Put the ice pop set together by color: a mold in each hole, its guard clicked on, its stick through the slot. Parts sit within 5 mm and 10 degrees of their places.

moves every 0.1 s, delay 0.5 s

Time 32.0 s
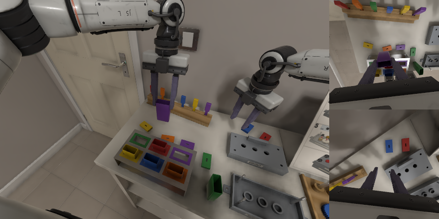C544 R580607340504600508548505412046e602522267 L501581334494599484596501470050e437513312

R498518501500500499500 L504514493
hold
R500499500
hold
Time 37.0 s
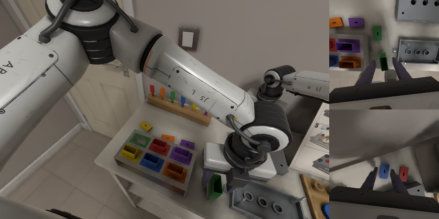C544 R599622349513598511565500424046e600534270 L539610281500600500598500480059e473514306

L498487501500494500500
L495473503500489500500
L486459509500482500500
L475452516500476500500e464470499
L465455522500474500500e454471499
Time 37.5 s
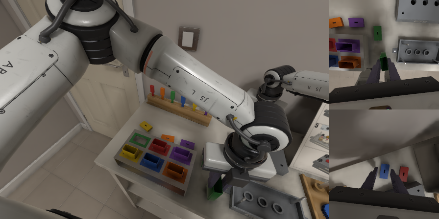C544 R599622349513598511565500424046e600534270 L539610281500600500598500480024e473514306

L459462526499474500500e448477499
L454471530499474501500e445484498
L450478532500473501500e444490496
L448484534500473501500e444496494
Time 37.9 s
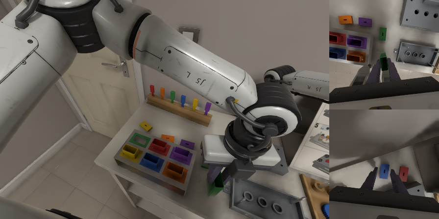C544 R599622349513598511565500424046e600534270 L535600283500600500600500496024e468508305

L448490534500474501500e446500492
L447498535500474501500e450505491
L447506535500474501500e453509490
L450517532500474501500
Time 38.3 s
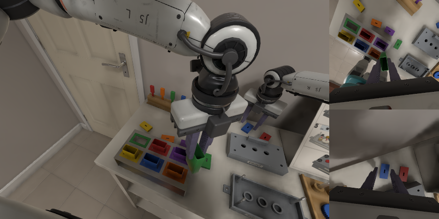C544 R599622349513598511565500424046e600534270 L521584292501600500595499530024e445498305

L457527528500475501500
L472529519500480501500
L487525509501487501500
L497514503501494501500
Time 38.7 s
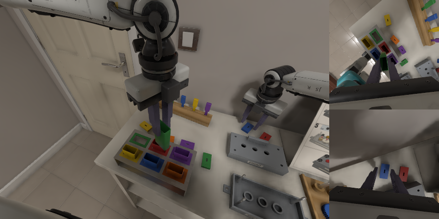C544 R599622349513598511565500424046e600534270 L496578309501600500572499569024e421498301

L500505500
hold
hold
R500505499 L501503500
